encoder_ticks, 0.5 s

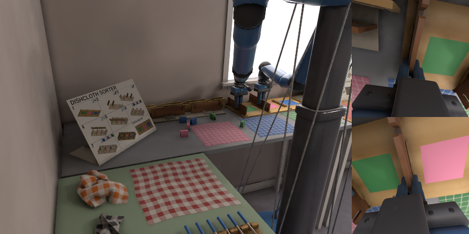R joints 9 17 81 1 -98 -6, 534 -281 52, 1 1 -100, -5 -100 -1, 12. L joints -36 39 44 0 -83 33, 540 -113 48, -1 0 -100, -5 -100 0, 12. Torso joints 741. Base. Camera -789 868 629, 85 -36 -38, -39 -92 0
2145,2236,2974,2057,936,1983,12,1644,2493,2544,2048,1101,2420,12,741,0,0,2048

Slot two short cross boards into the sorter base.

2145,2240,2961,2056,944,1996,0,1648,2513,2507,2048,1120,2407,0,741,0,0,2048
